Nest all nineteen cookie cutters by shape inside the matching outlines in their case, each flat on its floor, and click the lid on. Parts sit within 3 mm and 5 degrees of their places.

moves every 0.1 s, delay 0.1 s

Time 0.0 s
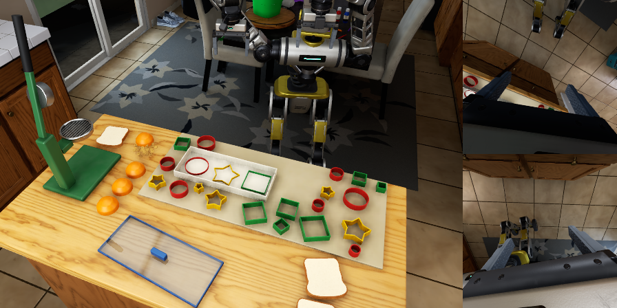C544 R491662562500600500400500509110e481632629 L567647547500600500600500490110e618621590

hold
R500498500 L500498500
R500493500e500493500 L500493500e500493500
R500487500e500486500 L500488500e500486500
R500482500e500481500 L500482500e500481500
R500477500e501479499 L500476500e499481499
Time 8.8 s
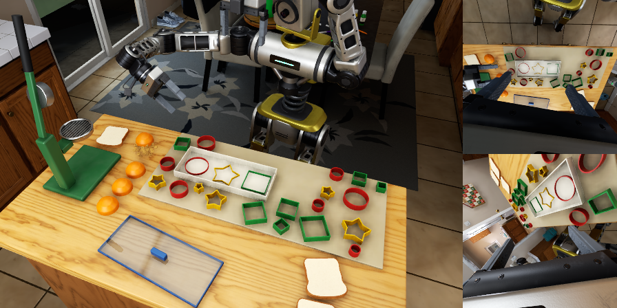C544 R447666483571561465456577546110e426652567 L500609484500600500584500446110e564583499

R520535462507493511500e510493451
R519534466507493512500e513490454 Le501498500
R517531469506494514500e516488456
R514528472505494515500e518489462
R511524476504493515500e520488463
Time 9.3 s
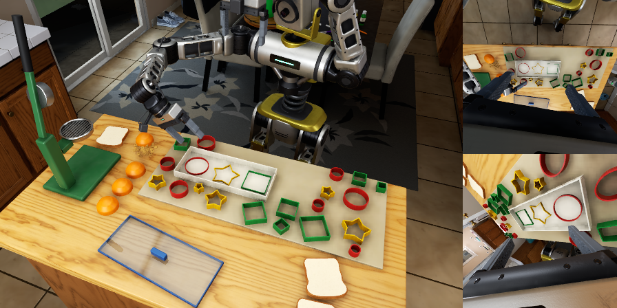C544 R460687460560579487434558548110e432647540 L500609484500600500584500446110e564583499

R510521478503494516500e521487466
R507519480502494516500e521489471
R504515482502494516500e522490473
R503511483502495515500e523489476
R502507484501495514500e522490479
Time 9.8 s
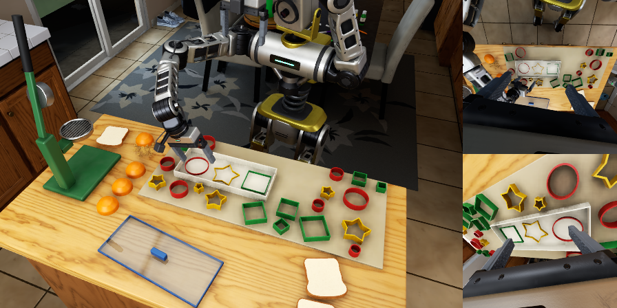C544 R464698448535594498415532542110e444641521 L500609484500600500584500446110e564583499

R500505486500495514500e519492484
R499503487499496513500e517492487
R499502489499497511500e515493489
R499500490500497509500e515495490
R499499492500497508500e513495491
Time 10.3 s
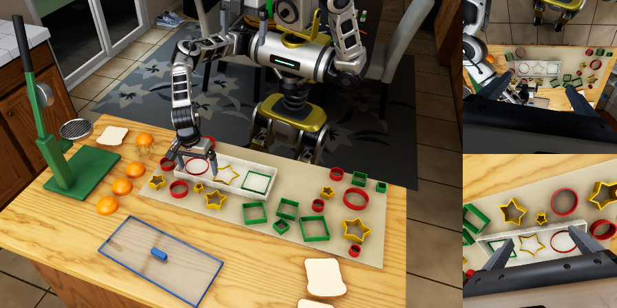C544 R465701441511599500407510534110e454637512 L500609484500600500584500446110e564583499

R499499494500498506500e510496494
R499499495499499504500
R499500497499499503500
hold
R501500500
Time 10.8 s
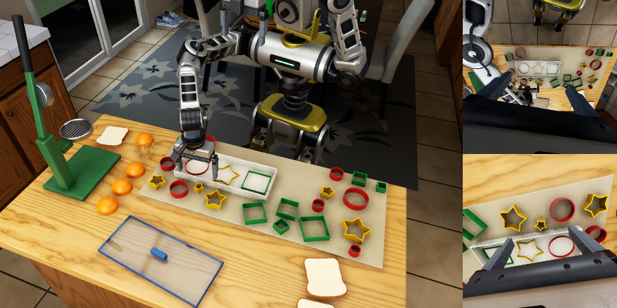C544 R464700438501600500405501531110e459635509 L500609484500600500584500446110e564583499

hold
hold
L505504498500500500464
L511510496500499500460e518495491
L519516493500498500460e529493483
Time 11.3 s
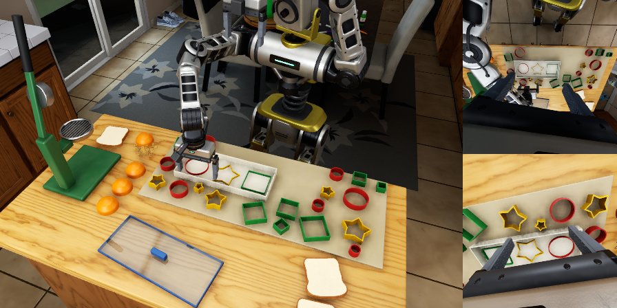C544 R464700438500600500405500531110e459635509 L501611483500600500584500446080e565583499

L526522489500498500468e537493478
L532528487500498500500e544496472
R500500500 L537532486500498500500e546503465
L539534485500497500500e545510461
L539534485e543516460
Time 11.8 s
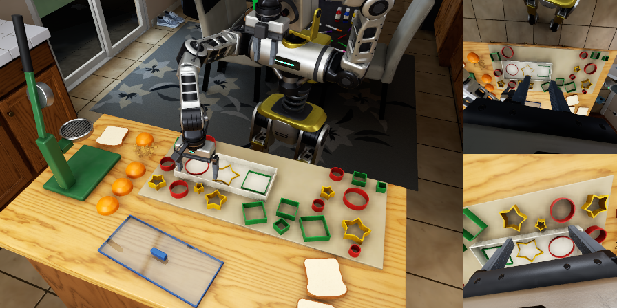C544 R464700438500600500405500531110e459635509 L518625477500600500586500450038e586581485

L538534485501498500500e540522460
L538534486501498499500e538528461
L539534486500498499500e536533462
L539534485500497499500e537534470
L539534485500497500500e538530482
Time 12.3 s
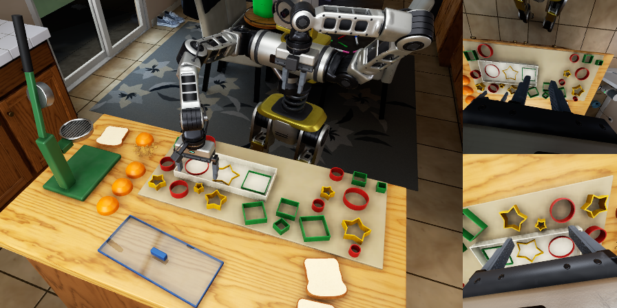C544 R464700437500600500405500531110e459635509 L539644468500600500589500453038e609594463

L539534485500498500500e539529490
L539534485500498499500
L538534485500498499500e537541491
L538533485500498499500
L539533485500497500500
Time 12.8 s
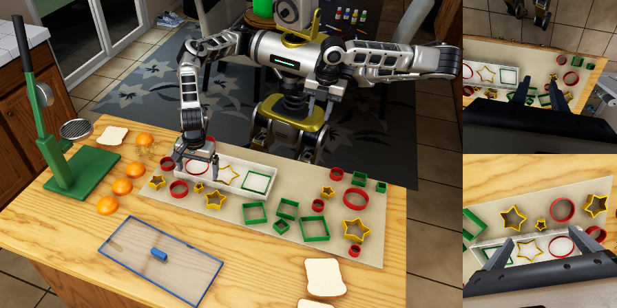C544 R464700438500600500405500531110e459635509 L560663460499600500591501458038e630613456

L539534486
L539534486500498499500
L538534485500498499500
L538534484500498499500
L539534485499498499500
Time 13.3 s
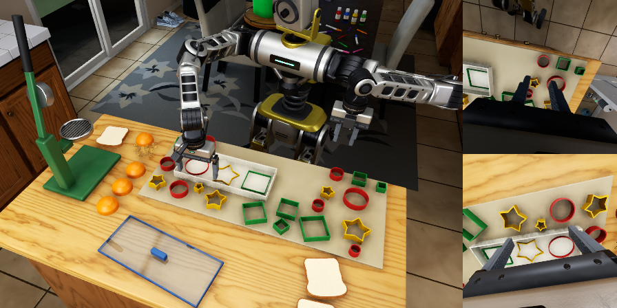C544 R464700438500600500405500531110e459635509 L582682452499600501592501462038e650641461

L539534485499497499500e521544533
L539534485e519532537
L539533484500498499500e516521537
L538532484500497500500e513511535
L535530485e511503530
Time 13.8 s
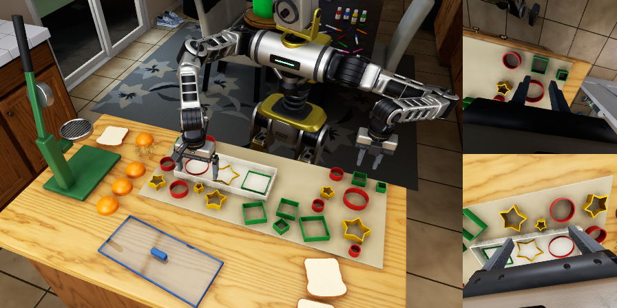C544 R464700438500600500405500531110e459635509 L603701444500600501594501466038e661663480

L530523487499498499500
L523515490499498499500
L516512493
L510512496
L504509498500499500500
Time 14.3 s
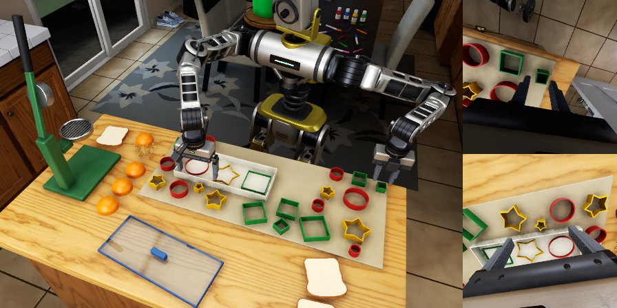C544 R464700438500600500405500531110e459635509 L616712439500600500595500469038e665664491

L501505499
hold
hold
hold
L500504499
L500508499
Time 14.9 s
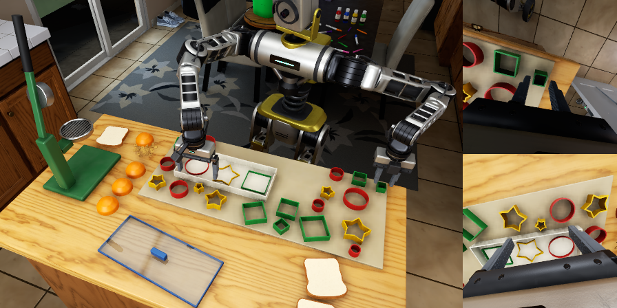C544 R464700438500600500405500531110e459635509 L617714438500600500595500470038e665664492

L500510499
L500511500e499503500
L500510500
L500507500
hold
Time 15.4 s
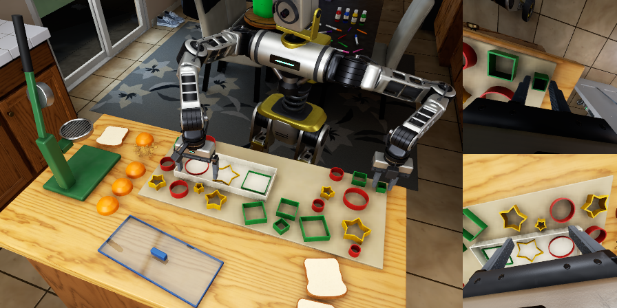C544 R464700438500600500405500531110e459635509 L617719438500600500595500470038e665665492

hold
L500500500500500500479
hold
hold
hold
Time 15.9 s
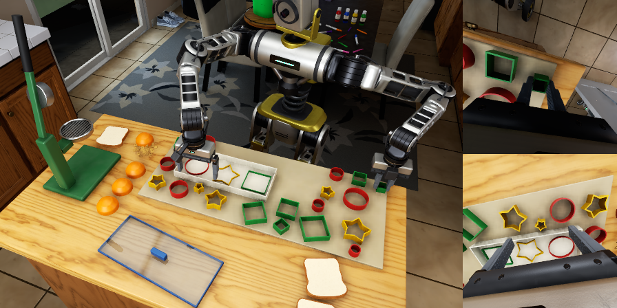C544 R464700438500600500405500531110e459635509 L617720438500600500595500470027e665664492

L500499500
L500494500
L500488500
L500482500
L499479500
L494482500500497500500
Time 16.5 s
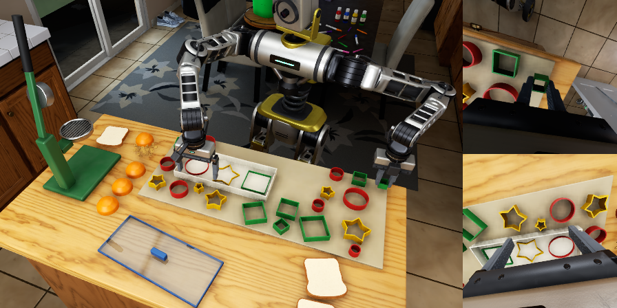C544 R464700438500600500405500531110e459635509 L617715438500600500595500470027e665664492

L487488501500492500500
L477493501500487500500e495497482
L468495502500483500500
L459497503500482500500
L454500503501481500500
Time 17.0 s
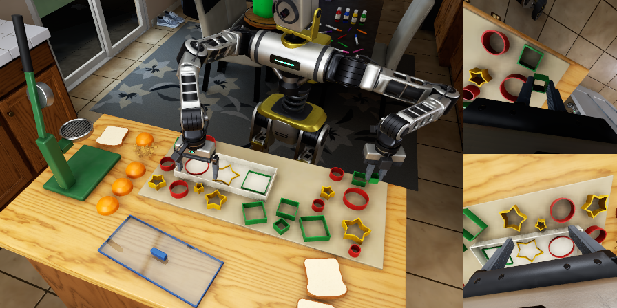C544 R464700438500600500405500531110e459635509 L605708439500600500600500491027e663662484

L451501503500481500500
L451500504500481501500
L451500504500481501500
L451500503500481501500
L451500502500481501500e457474463
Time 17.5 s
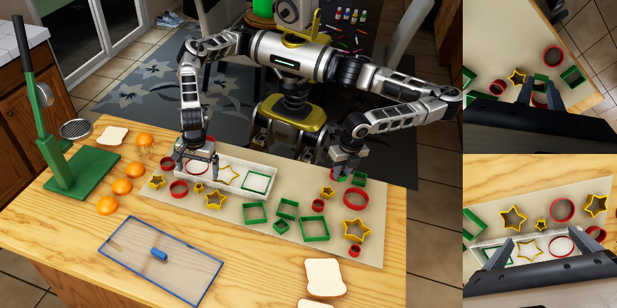C544 R464700438500600500405500531110e459635509 L578708441501600500596499527027e650649460

L451500503500481501500e454476467
L451499503500480501500
L450500503500480501500
L451500502500481501500
L451500503500481501500
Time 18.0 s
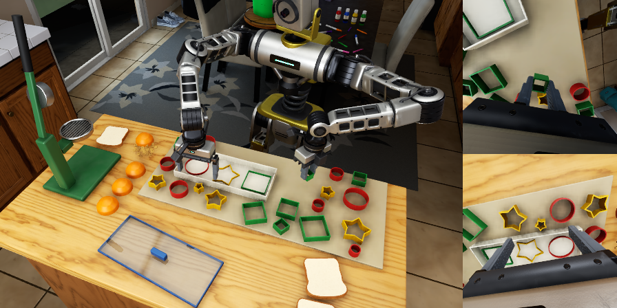C544 R464700438500600500405500531110e459635509 L551708442501600500580499560027e624637443

L451499503500481501500e449491489
L451499503499481500500
L453500503499481500500
L456501503500482501500
L463501502500483501500
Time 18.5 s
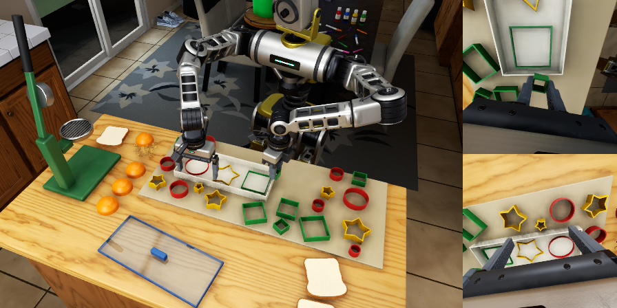C544 R464700438500600500405500531110e459635509 L527708444501600500557499582027e596634437

L471501502500485501500
L480502501500490501500
L488503500499494500500
L495504500
L499505500500499500500
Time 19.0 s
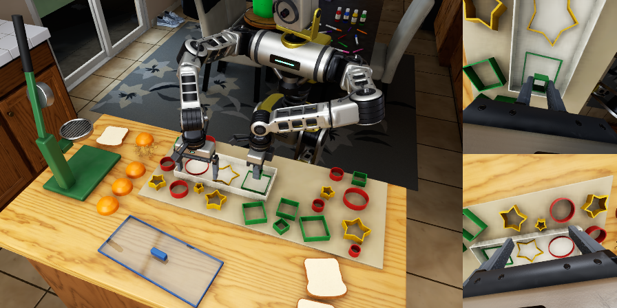C544 R464700438500600500405500531110e459635509 L513709445500600500536500593027e582635437

L501504500
L501503499
L500503500
hold
hold
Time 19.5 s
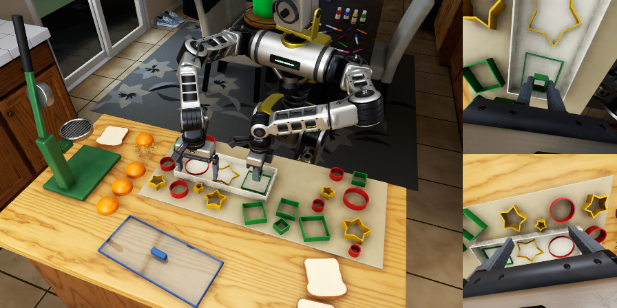C544 R464700438500600500405500531110e459635509 L513711445500600500535500594027e582636437

L500500500
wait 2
R500506501501500500460
R499513502501500500460
R499522501500500500460
R500528500500500500470
R500526500 L499501501
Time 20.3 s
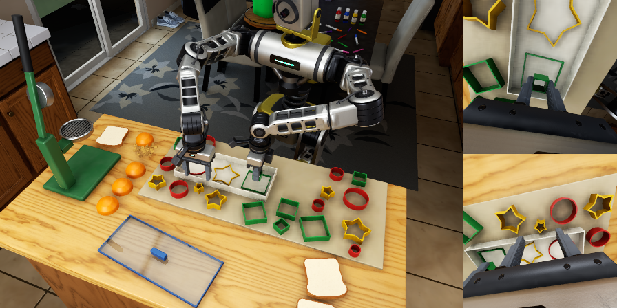C544 R464706438500600500405500531062e459638509 L513712445500600500535500594027e581636437

R500520500 L499503502
R500514500 L499506502
R500512501 L499509501
R500510500 L500511499
R500508500 L500512499
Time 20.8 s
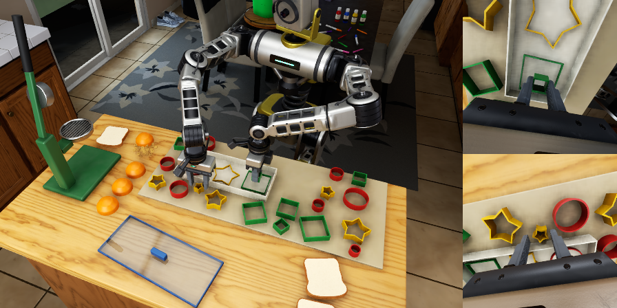C544 R464716438500600501405500531042e459644508 L512714445500600500535500594027e580637437

R500505500 L500511500
R500504500 L500508501
L500504500
hold
hold
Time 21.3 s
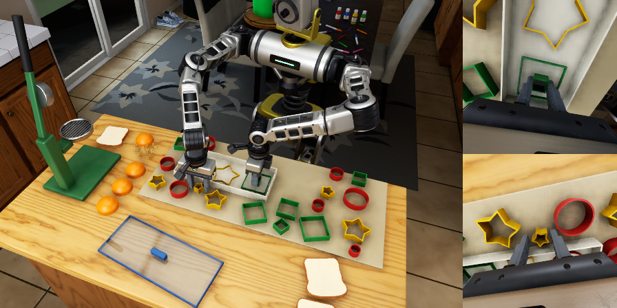C544 R464719438500600501405500531042e459645507 L512719445500600500535500594027e580640437

R500500500500500500479 L500501500500500500510
L500501500500500500507
hold
hold
R500499500 L500498500
R500494500 L500493500e500494501
